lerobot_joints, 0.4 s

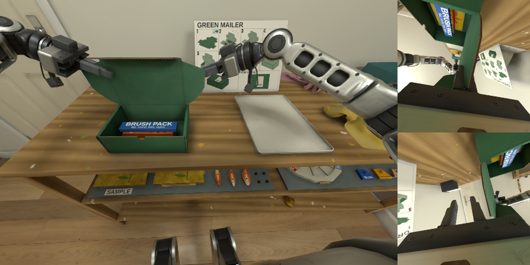R joints 74 49 -62 98 102 -45 -21, 552 -89 969, 44 79 -42, -87 49 0, 30. L joints 88 42 -73 54 144 -92 -79, 543 187 989, -11 -90 -42, 99 -12 1, 3. Torso joints 269. Base. Head -8 46. Camera 119 -12 1143, 69 -10 -72, -15 -99 0
{"right_j1.pos": 74.5, "right_j2.pos": 49.2, "right_j3.pos": -62.3, "right_j4.pos": 98.1, "right_j5.pos": 102.2, "right_j6.pos": -44.6, "right_j7.pos": -21.3, "right_grip.pos": 27, "left_j1.pos": 88.0, "left_j2.pos": 42.0, "left_j3.pos": -72.8, "left_j4.pos": 53.9, "left_j5.pos": 144.3, "left_j6.pos": -91.6, "left_j7.pos": -78.6, "left_grip.pos": 3, "t1.pos": 269.3, "forward.pos": 0.0, "left.pos": 0.0, "turn_left.pos": 0.0, "pan.pos": -8.5, "tilt.pos": 46.1}

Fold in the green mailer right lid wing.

{"right_j1.pos": 73.2, "right_j2.pos": 51.1, "right_j3.pos": -61.3, "right_j4.pos": 103.3, "right_j5.pos": 103.5, "right_j6.pos": -45.1, "right_j7.pos": -21.4, "right_grip.pos": 59, "left_j1.pos": 87.6, "left_j2.pos": 41.9, "left_j3.pos": -73.1, "left_j4.pos": 53.6, "left_j5.pos": 144.1, "left_j6.pos": -91.7, "left_j7.pos": -78.4, "left_grip.pos": 0, "t1.pos": 268.9, "forward.pos": 0.0, "left.pos": 0.0, "turn_left.pos": 0.0, "pan.pos": -8.5, "tilt.pos": 46.1}
